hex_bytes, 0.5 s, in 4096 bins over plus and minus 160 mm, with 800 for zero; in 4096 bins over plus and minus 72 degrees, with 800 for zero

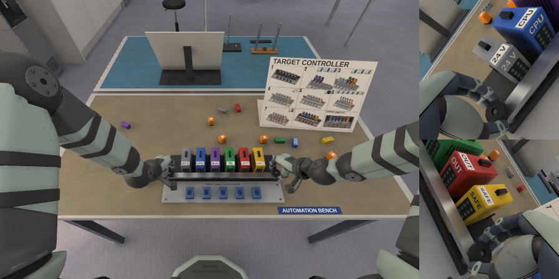R 244 619 318, -5 100 0, -36 -2 93, 23, tips 12 21 104, 20 56 105, 5 56 105, -8 34 49. L -147 619 315, 5 100 -1, -15 0 -99, 23, tips 12 -24 104, 20 -60 105, 5 -59 105, -8 -34 49. Base. Head 0 53. Camera 1493, 0 80 60, 100 0 0

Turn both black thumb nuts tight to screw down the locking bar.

8147F780280C7FFC4BE828148068008008008008008008008008197E27E57F37FF80A802C52E738008008008008008008008008008007E77E5800800800800800
